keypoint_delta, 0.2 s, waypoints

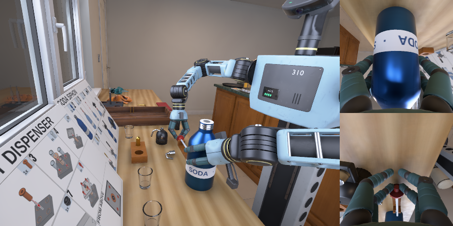R 68 369 779, 6 97 -25, 97 0 23, 8, tips 19 -13 131, 19 11 131, -19 13 131, -19 -12 131. L 124 283 480, -29 57 77, -94 0 -35, 86, tips 18 50 132, 19 -52 132, -19 -53 132, -19 52 132. Base. Camera 1253, 2 31 95, 100 -7 0

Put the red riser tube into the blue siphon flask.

R499500500509500501494500498t500504500i500495500m500501500r500499500 L499502499514500506486499495t500482500i500530499m500532500r500469500 B500500500
